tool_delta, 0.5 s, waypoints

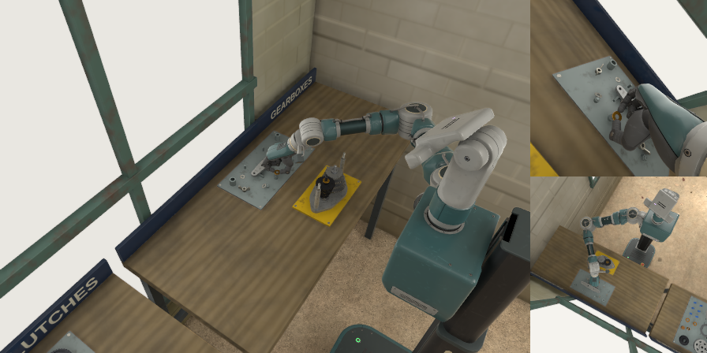R 43 1057 1008, 0 100 0, -97 0 25, 8, tips 18 30 107, 18 61 109, 6 44 65, -10 41 58, -22 41 52. Base. Camera 1091, 0 73 68, 100 0 0

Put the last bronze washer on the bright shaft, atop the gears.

R502408429499499499492t500504498i501494497m500500500r500502499l501499501 B500500500
